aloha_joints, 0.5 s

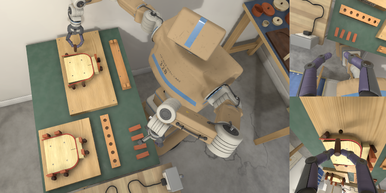R joints 102 88 -104 81 -68 13 -62, 365 -587 143, 36 18 -92, -81 55 -21, 13, tips 0 -16 145, 0 14 146. L joints 134 22 -107 101 -84 40 -104, 360 189 333, 0 0 -100, 0 -100 0, 32, tips 0 24 146, 0 -24 147. Torso joints 566. Base. Camera 565 298 1327, -27 -27 -92, -80 59 6
[2.345, 0.379, -1.859, 1.765, -1.459, 0.693, -1.820, 0.25, 0.000, 0.024, 0.146, 0.000, -0.024, 0.147, 1.778, 1.532, -1.810, 1.411, -1.180, 0.233, -1.085, 0.10, 0.000, -0.016, 0.145, 0.000, 0.014, 0.146, 0.566, 0.000, 0.000, 0.000]

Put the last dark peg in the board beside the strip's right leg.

[2.345, 0.379, -1.859, 1.766, -1.459, 0.693, -1.819, 0.26, 0.000, 0.025, 0.147, 0.000, -0.024, 0.147, 1.644, 1.523, -1.881, 1.386, -0.968, 0.259, -1.089, 0.00, 0.000, 0.002, 0.137, 0.000, -0.012, 0.133, 0.566, 0.000, 0.000, 0.000]
